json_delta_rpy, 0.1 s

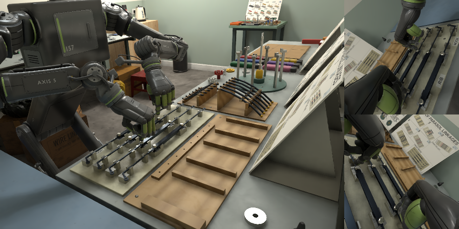R 485 -140 42, 0 0 -100, 87 50 0, 0, tips 21 44 80, 18 41 122, 6 43 74, -10 40 67, -23 39 60. L 429 12 55, -2 1 -100, -87 50 2, 0, tips 21 -44 80, 18 -47 124, 6 -43 74, -10 -40 66, -22 -39 60. Base. Camera 934 -618 420, -52 74 -43, 83 56 -6

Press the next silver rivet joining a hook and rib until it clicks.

{"right": {"position": {"x": -0.4, "y": 0.0, "z": 7.2}, "index": {"index_x": 0.0, "index_y": 1.3, "index_z": 1.1}}, "left": {"position": {"x": 0.0, "y": 0.0, "z": -1.9}, "index": {"index_x": -1.3, "index_y": -1.2, "index_z": 0.3}}}
